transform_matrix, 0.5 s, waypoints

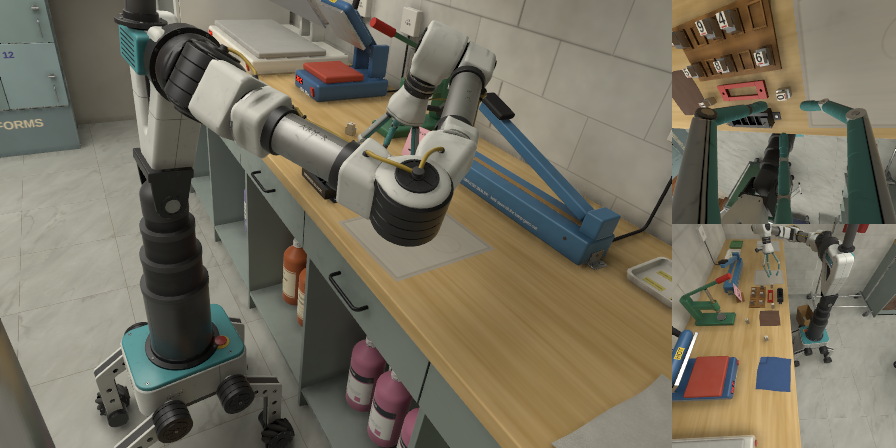R 406 -235 963, -10 30 -95, -70 -70 -15, 58, tips 0 -35 199, 30 17 199, -31 17 200. Base. Camera -201 -948 1424, 49 68 -55, 84 -54 8
matrix: 0.707 -0.700 -0.101 0.406 -0.648 -0.699 0.301 -0.235 -0.281 -0.148 -0.948 0.963; gripper: 0.058; thumb: 0.000 -0.035 0.199; index: 0.030 0.017 0.199; middle: -0.031 0.017 0.200
base: 0.000 0.000 0.000

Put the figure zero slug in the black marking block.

matrix: 0.834 -0.524 -0.175 0.410 -0.515 -0.852 0.096 -0.212 -0.199 0.010 -0.980 0.982; gripper: 0.057
